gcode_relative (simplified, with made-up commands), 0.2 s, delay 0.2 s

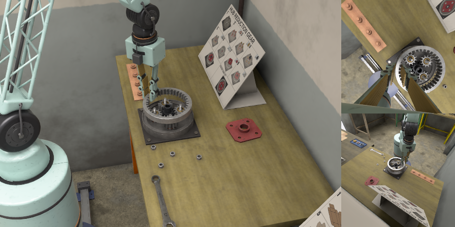R 266 -466 911, -1 -2 -100, -70 -71 2, 20. Camera -1043 -289 1938, 74 -15 -65, -20 -98 -1

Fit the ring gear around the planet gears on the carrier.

G91 G1 X-0.4 Y-0.7 Z-0.5 A0.0 B0.0 C0.0 S0.4
